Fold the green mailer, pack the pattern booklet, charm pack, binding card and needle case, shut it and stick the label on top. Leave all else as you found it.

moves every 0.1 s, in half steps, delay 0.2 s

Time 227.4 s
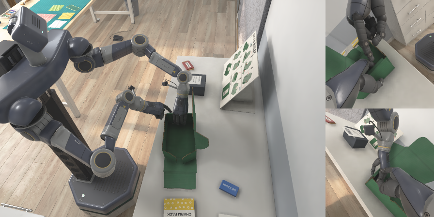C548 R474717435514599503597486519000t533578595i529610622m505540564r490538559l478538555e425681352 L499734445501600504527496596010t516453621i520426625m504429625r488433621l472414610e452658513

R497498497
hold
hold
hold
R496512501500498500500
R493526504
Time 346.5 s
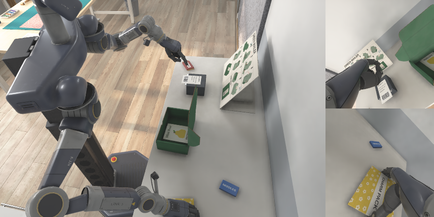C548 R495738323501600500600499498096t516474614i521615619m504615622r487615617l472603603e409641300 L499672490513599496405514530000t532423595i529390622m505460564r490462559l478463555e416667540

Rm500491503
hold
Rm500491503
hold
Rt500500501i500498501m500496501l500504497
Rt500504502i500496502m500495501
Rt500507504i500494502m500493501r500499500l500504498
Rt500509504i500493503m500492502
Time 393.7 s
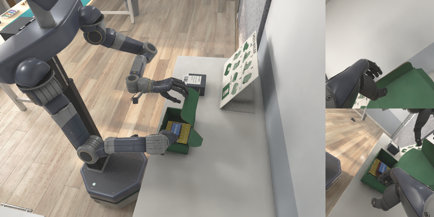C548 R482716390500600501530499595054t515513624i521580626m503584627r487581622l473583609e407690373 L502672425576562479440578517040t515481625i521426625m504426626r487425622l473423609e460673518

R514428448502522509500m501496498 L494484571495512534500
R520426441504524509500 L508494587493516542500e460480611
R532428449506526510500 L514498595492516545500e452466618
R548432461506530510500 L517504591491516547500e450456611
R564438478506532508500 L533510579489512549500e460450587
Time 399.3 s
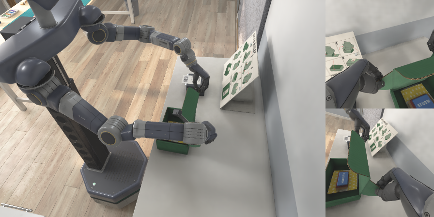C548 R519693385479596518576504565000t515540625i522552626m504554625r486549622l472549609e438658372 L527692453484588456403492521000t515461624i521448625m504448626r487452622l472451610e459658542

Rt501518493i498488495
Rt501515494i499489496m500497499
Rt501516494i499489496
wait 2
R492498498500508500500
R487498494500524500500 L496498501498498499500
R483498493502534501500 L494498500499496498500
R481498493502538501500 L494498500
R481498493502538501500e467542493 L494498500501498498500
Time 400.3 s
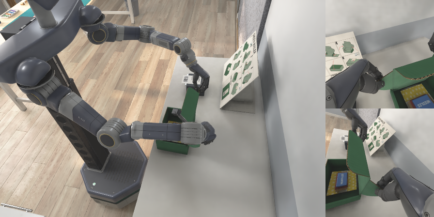C548 R518693385481596521583504556000t515540625i522552626m504554625r486549622l472549609e433665371 L527692453484588455402493521000t515461624i520448625m505448626r487452622l472451610e458658542

R481498493504538501500t501517494 L496498501499498498500e501496504
R481498493506538502500t501516494 L496498501499500498500e499498504
R483498495506536502500t501517494 L496498501501500498500
R483498495506536502500t500516494 L496498501
R483498495506538500500 L496498501499500498500
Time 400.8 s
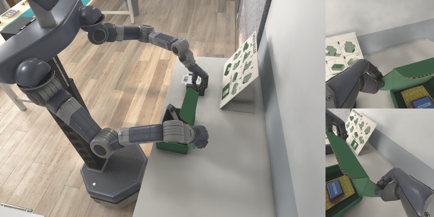C548 R513693383490595529597503522000t516540625i522553626m504554625r487548622l472549609e423677371 L526692454487588455402495520000t515461624i520447625m505448626r487452622l472451610e457658543

R480500497506538500500 L496498501
R480500499508536500500 L496498501
R480500499511536499500 L496498501
R481500501509536496500 L496498501501500498500
R479500501509536496500t499518493i498487495m501497498
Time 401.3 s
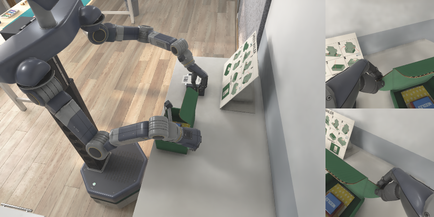C548 R509692382503593536599502487000t516540625i522553626m504554625r487548621l472549609e415686375 L525692454488588455402497520000t516461624i520447625m505448626r487452622l472451610e456659544

R479502503511536497500t499520492i498486495m501496498 L496498501499498498500
R485502502509528498500t499522491i498485494 Lt500480492r500502499
R491502502504514499500
hold
hold
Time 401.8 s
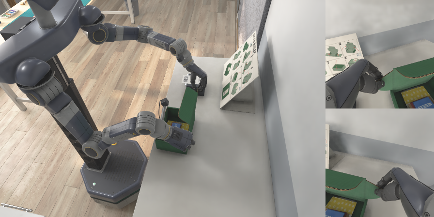C548 R505692383517590540591501458000t516540625i520552626m504554625r487547621l472549609e409691380 L525692454490588454402498519000t515460624i520447625m505448626r487452622l472451610e456659544

hold
R489502501505512497500 L492500500498488501500
R482502506510524494500 L485500502494478500500
R478504506512530495500 L481500503492474500500
R478504506512530495500 L481500501492472500500
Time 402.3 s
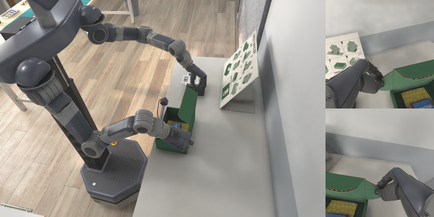C548 R504692383523588540586501449000t516540625i520552626m504554625r487547621l472549609e406693383 L524692454493587452401498511000t515460624i520447625m505448626r487452622l472451610e454661545

R481504507510530492500 L482500497492470500500e485524496
R485504509510530492500t498522491r501499500 L483500495490470499500e486526492
R487504511510528492500 L481502495490470499500
R486504513508528492500 L479502492490470499500
R488504515509528490500 L478500490488468499500
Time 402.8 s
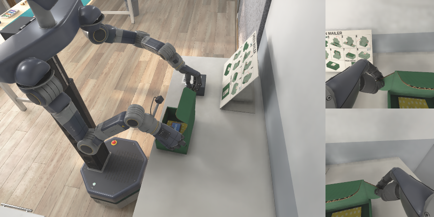C548 R500692385540583538568501426000t516540625i520552626m504554625r487547620l472549609e398698389 L520692455509583445402499483000t515461624i520448625m505448626r486451622l472451610e449669543

R489504520509526490500t497522490r500501501 L476502488488468497500
R488502522509524490500 L477500486489470495500e487532470
R487500526507524489500 L476498483489470495500i500507497r502504499e492528469
R490498530505520489500 L474498481489472495500
R493500533505516489500 L473500476489476495500
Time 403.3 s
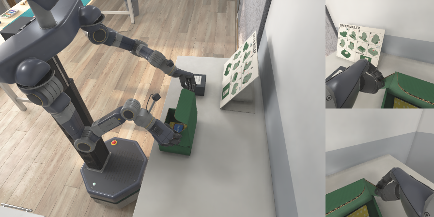C548 R497692389556577530546501411000t516541624i520554627m504554625r488546620l472549609e392700394 L516692452529577443411500454000t515461625i520448625m505448626r487451622l472451610e444679536

R496502532505512491500t496520492i500484494 L478500473491482495500
R498504531502508492500 L482500473493488494500i499511496m500506497r499500500
R502504532502504492500t496519492r499504502 L484500473493492494500
R502502532502500492500 L484500475493494494500r500501499
R500502525501498496500t495518492m500498499r501500500 L487500480
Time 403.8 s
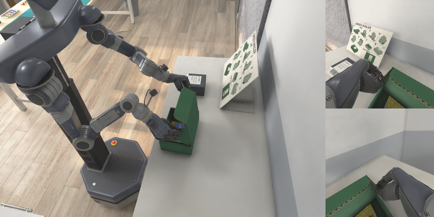C548 R496692395566571524534500406000t517542625i520557627m504553624r488546620l472549609e389701396 L512692448543571444421500439000t517461625i521445626m504449625r487454621l472451610e443685528

hold
hold
Rt493518492i500480493 Lt497481492
Rt493517493m500498499r499500500 L493500488t496482493m500505498
R503504513501496496500t492515493i501481493m500499499r499501500 L493504486497504497500t496484493i500512495e502500501
R503508513500498494500t493513494i501482494 L493508486497502495500t495486494i500512496m500504498r500499501
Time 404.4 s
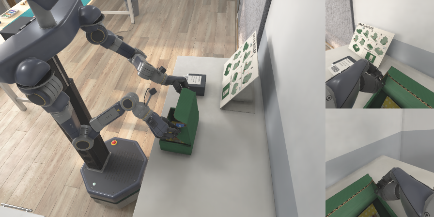C548 R496693396568570523532500405000t517542625i519558628m504554625r489546620l472549609e388701397 L511692447546570445423501436000t517460624i520444627m504448626r488455620l472451610e442686526

R503510511500498494500t493512495i501483494m500499500 L494508484497502495500t495487495i500511496
R503510511500498492500t493512495m500500501 L494508484495502495500t495488495
R501510511500498492500i500484495 L491510485495500495500t494488495m500503499
R500510515500498494500t493512495 L489510487497500495500
R496510515500498494500t493511496 L487510488497502495500t494489495
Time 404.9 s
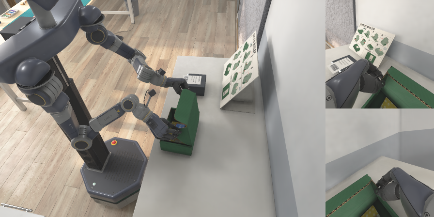C548 R497695395573566520528498404000t518541625i522558628m504553625r488547620l472549609e384702397 L512694446551566445425503433000t517461624i521443626m504448626r488454621l472451610e440688525

R494510515499498496500t493510496i498485495m500499499 L484510490497502495500t494489496
R491510516499498496500 L482510489499502496500i500510497
R491510516499498496500 L482510491499502496500
R491510516499500496500 L484510491499500498500m501502499
R492510514499500496500m500499499 L484510491499500498500
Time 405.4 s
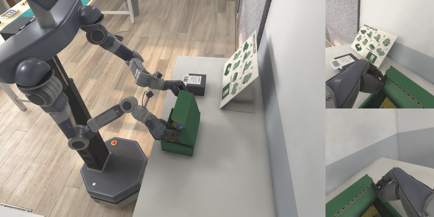C548 R495697396576562517524496403000t517540625i521558628m504553624r488547620l472549609e380702398 L509697446557562446428505430000t516461625i521443627m503448626r488454621l472451610e436690525

R494508513
hold
L494502490
hold
R501504511
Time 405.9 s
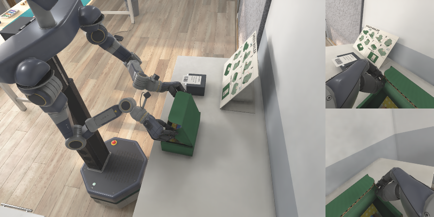C548 R493698397578560514522495403000t516540625i520557627m504553624r488547620l472549609e378702398 L508698446559561447430506429000t516461625i521443627m504448626r488454621l472451610e434692524

R499508512498494499500 L492506490499506498500
R498512514497494495500 L490512489499506496500
R496514514 L489514489499504496500
R496516514499496496500 L489514489499504496500e495500505
R498516514499496496500 L489514489499506496500
R496514514499494498500 L489514489499506496500
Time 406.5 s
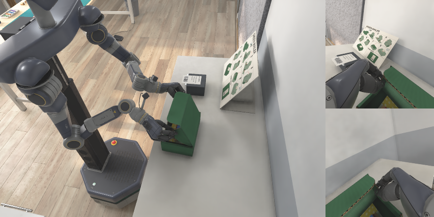C548 R492699398580558514522493403000t516540625i520558627m504553624r488547620l472549609e375702399 L507699446561558447431507428001t516461625i521443627m504448626r488454621l472451610e432692525

R496514514499494498500 L488514491
R497514512499494496500 L488514491501506498500
R496516514497494495500 L488514491501506496500
R497516512 L488516491499506498500
R497516512499496498500 L490516491499506498500
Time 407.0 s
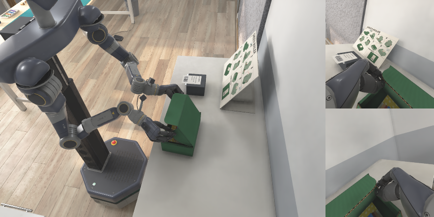C548 R490702398583554513522490403001t515539625i520558628m504552624r488547620l472549609e369702399 L505702446564554446431510428001t515461625i521442627m504448626r488454621l472451610e429693527

R497516512499496498500 L488516491501506498500
R497514512499494498500 L488514491501506498500
R497514512499494496500 L488514491501506498500
R497516512 L490516491501504496500
R497516512499496498500 L490516491501504496500
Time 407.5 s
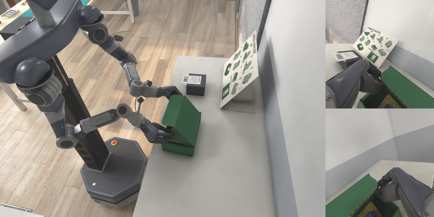C548 R489704399586550512521488403001t515539625i521558628m504552624r488547620l472549609e365702400 L503704447567550445431512428001t515461625i521442627m504448626r488454621l472451610e427693529

R497516512497496497500 L490516491501506498500
R497516512499494498500 L490516491499506498500
R497516512499494498500 L490516491501506498500
R497516512499496498500 L490516491501506498500
R499516512499496498500t498512496i500484495 L492516492501504498500
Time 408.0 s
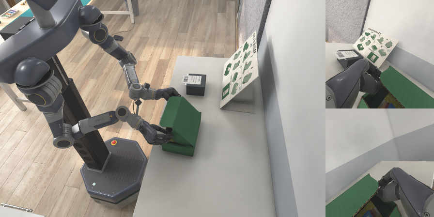C548 R487707399588546512520486403001t514539625i521558628m504552624r488547620l472549609e362701400 L501707447569546444432515428001t514461625i521442627m504448626r488454621l472451610e426693530

R499514510 L492514492501504498500t498489496i499512496m500502500
R501508511498494499500 L494510492502506501500
hold
R503504511499494502500
hold
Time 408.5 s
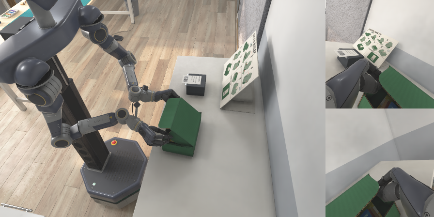C548 R486709399589544511520484403002t515538625i523557627m504552623r488547620l472549609e361701400 L501709447570543444432516428002t514462625i521442627m504448627r488454621l472451610e426692531

hold
Rt498507498i499493498 Lt499494498i500506498m500501499
Rt500501500i500501500 Lt500499500i500501500m500499500
Rt500499500i500502500m500502500r500502500l500502500 Lt500501500i500499500m500498500r500498500l500498500
R502502509t499498499i500503500m500503500r500503500l500503500 Lt500503500i500498500m500497500r500497500l500497500
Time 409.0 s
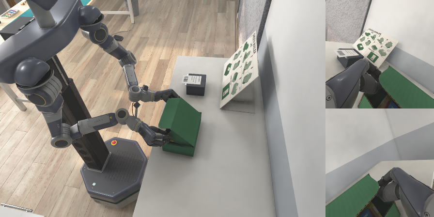C548 R486709399589544511520485403002t515537626i523557627m504552623r488547620l472549609e361701400 L501709447570544443432516428002t514462625i521441627m504448626r488454621l472451610e426692531

Rt499497499i500507501m500505500r500505500l499504500 Lt499504500i500498499m500496500r500495500l500495500
Rt499494499i500511500m500509501r500508500l500512500 Lt500508500i500495499m500490500r500493499l500488500
Rt499486499i500517497m500515502r500518501l500521500 Lt500514499i500488497m500484499r500481501l500479500
Rt500481499i500521494m500519501r500526501l501521501 Lt501520500i500482497m500483499r500474501l499480500
Rt500484500i499523493m500517501r500521501l500517501 Lt500521499i499476496m500482499r500472501l500478500
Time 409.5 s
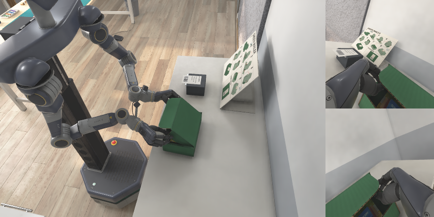C548 R487710400589544513522485404022t515529625i522568628m504563624r488558621l472562609e361701400 L500709446569544443431516429022t514471625i521432626m504437626r488444621l472438610e426692531

Rt500491500i499511498r500514500l500513500 Lt500513500i500486499m500485500
Ri499499502m500505500l500508499 Li500497501l502492499
Ri500493503 Li501504502l501496499
Lr500499500
hold
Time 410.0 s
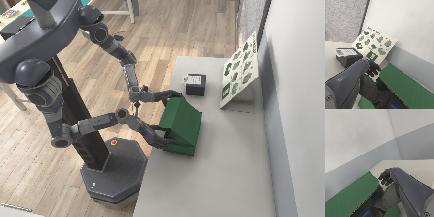C548 R487710401588545513522484404054t515513625i521584624m504580625r487581621l472582609e361701400 L500710446568545442431516430061t514490625i521413624m504416626r488416622l473416610e426692531

Li500501500l500499500
L499498502
R499500498
hold
R485498500 L488498505
R466496503 L474498512
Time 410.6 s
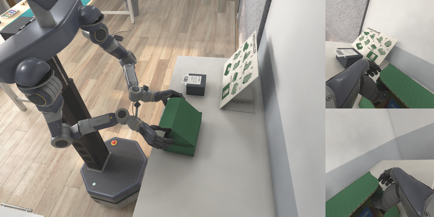C548 R487710400588545513522484404052t515513625i521581625m504580625r487581621l472583609e361701400 L500710446568545442431516430060t515490625i521416625m504416626r488416622l473413609e426692531

R455494507 L462496517
R451492506 L456494519
R454484494491494502500 L468490527504506499500
R457474474480484507500 L489484541511518497500
R461464459470476513500 L508480556518528494500
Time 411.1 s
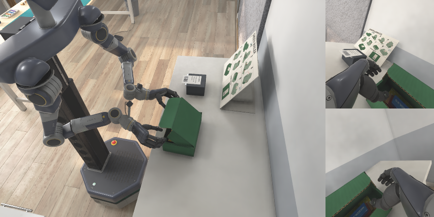C548 R476708401588546514524482405052t515513625i521580625m504580625r487581621l472583609e349697401 L492708452568545442429517431060t515490625i521416625m504416626r488416622l473413609e427688538

R465456451463472513500 L520474565522536494500e516396604
R476448467461472512500 L527474563524542494500e489396596
R495444497460470512500 L528476551527542493500e474410576
R515444523459470514500 L533482530527542493500e479432548
R527444540461472514500 L544488506527542493500e500456525
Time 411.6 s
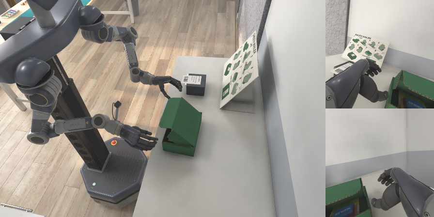C548 R469696393577561517551457425052t515513625i521580625m504580625r487581621l472583609e339693399 L497703467549555432413533464060t515490625i521416625m504416626r488416622l473413609e428663563

R534448552461472514500 L548490492525542492500e516470509
R536450559461470514500 L547490486525542492500e527476499
R536458568463472513500 L546490483525540492500e537476493
R537474578466474512500 L546490483525540492500
R543488588468476510500 L546490483525542492500
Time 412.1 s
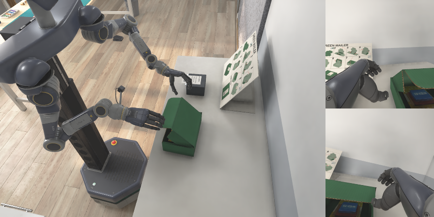C548 R478683407564576511573445461052t515513625i521580625m504580625r487581621l472583609e361701396 L509701466525570433410543511060t515490625i521416625m504416626r488416622l473413609e433653566

R546494593471478509500 L546490483525542492500
R547496595473478509500 L544490483525540490500
R547496595475480510500 L544490481527540491500
R534496573480484507500 L543492478527542493500
R512498532 L542494476525542492500
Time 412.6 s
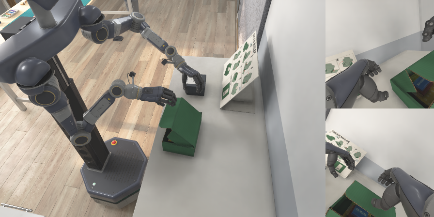C548 R490681431555584502583445491052t515513625i521580625m504580625r487581621l472583609e381702403 L520699462508583444425542551060t515490625i521416625m504416626r488416622l473413609e444649560

L532502467525540492500e561500435
R495498495 L523514452527540493500
L516526440527542493500
R499500498500500500500 L513530435525542492500
L512534433525540492500
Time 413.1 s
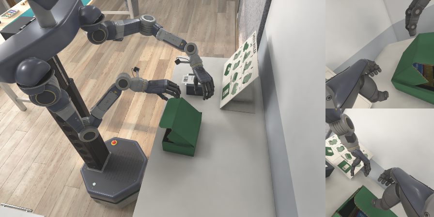C548 R493681437553585499585447498052t515513625i521580625m504580625r487581621l472583609e389701408 L530702452495595469459526587060t515490625i521416625m504416626r488416622l473413609e465646538

L510536430527540491500
L504524445520530493500
L500508475509514496500
L499500498
hold
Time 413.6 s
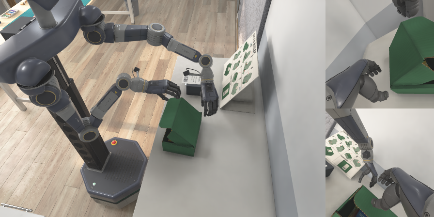C548 R493681437553585499585447498052t515513625i521580625m504580625r487581621l472583609e390701408 L533710438494599489489510599060t515490625i521416625m504416626r488416622l473413609e475644513

L498498501
hold
hold
R499498496 L497498497
L497498497
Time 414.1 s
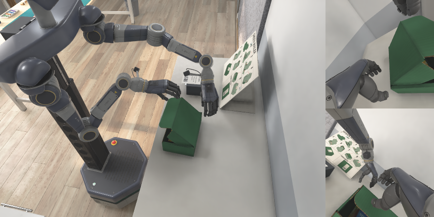C548 R493681437553585499585447499052t515513625i521580625m504580625r487581621l472583609e390701408 L533710438494599489489510599060t515490625i521416625m504416626r488416622l473413609e475644513

hold
R498500499
hold
R499502498 L496502499
R503510497501500504500 L494518498
R507520496500500508500 L494538500
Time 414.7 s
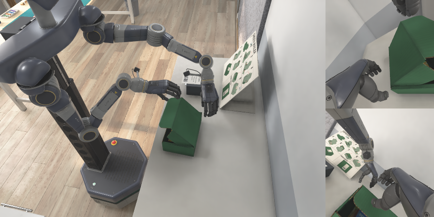C548 R493682437553585499585447499052t515513625i521580625m504580625r487581621l472583609e389701408 L533710438494599489489510599060t515490625i521416625m504416626r488416622l473413609e475644512

R509524496500500508500 L492546500
R507524498500500508500 L490542499
R502520499 L487534501
R500520500 L487526503
R499522498501500502500 L489516503
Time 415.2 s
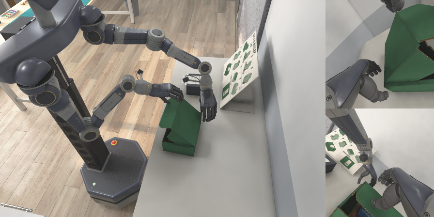C548 R495687436547588499588453499052t515513625i521580625m504580625r487581621l472583609e391700408 L532721438494599489489510599060t515490625i521416625m504416626r488416622l473413609e474649510

R499524498500500506500 L494506500
R502526499500500508500 L496502499
R504526499500500508500
R505526497500500508500
R505524497500500506500
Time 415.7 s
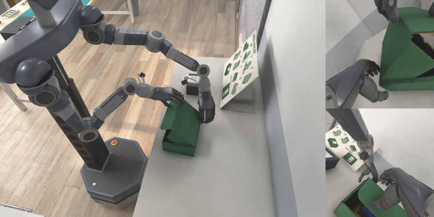C548 R496694436543591499591457499052t515514625i521580625m504580625r487581621l472583609e390700408 L530724438494599489489510599060t515490625i521416625m504416626r488416622l473413609e473652511

R507524498500500506500
R507524496500500506500
R509524496500500506500
R509524496500500506500
R509524496501500504500t499501499
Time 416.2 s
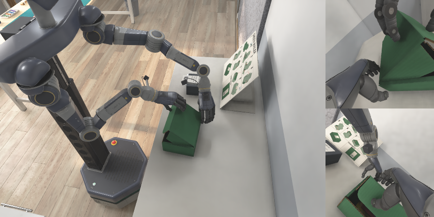C548 R498701436536593499593464498053t516512625i521580625m504580625r487581621l472583609e391700408 L530724438494599489489510599060t515490625i521416625m504416626r488416622l473413609e473652511

R507522496t499502499
R501522498499500496500
R492522498499500489500t499504500
R490520499500500485500
R492520500500500485500
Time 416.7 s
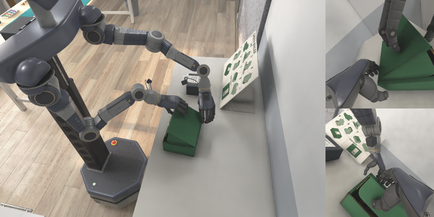C548 R499708435535594499594465498054t516511624i521580625m504580625r487581621l472583609e392700408 L530724438494599489488510599060t515490625i521415625m504416626r488416622l473413609e473652511

R492520500499500487500t498504500
R491520502499500487500
R494512500t498504500
R496504499 Li500501501
Rt498504501i499499501
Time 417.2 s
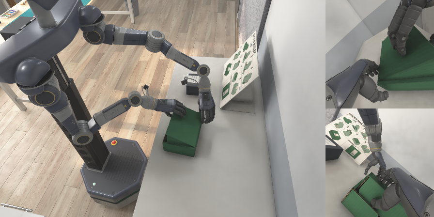C548 R498713436545589499589455498053t515512624i521581625m504580625r487581621l472583609e383702404 L530724438494599489488510599060t515490625i521415625m504416626r488416622l473413609e473652511

Rt498505501
hold
Ri500498500
hold
R501500498500500506500t499504499 Li501502500
R499502498501502521500 Li501502499
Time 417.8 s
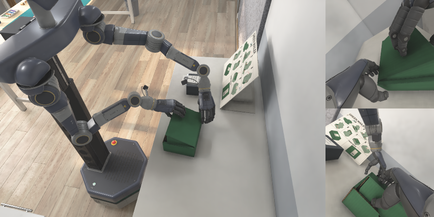C548 R497713436545589499589455498053t515513625i521581626m504580625r487581621l472583609e383702404 L530724438494599489488510599060t515490625i521415626m504416626r488416622l473413609e473652511

R497504497500502531500
R496506499499502533500t499505499i500497499
R496506501501500533500
R496508501501500535500
R498510501501500533500i500498500
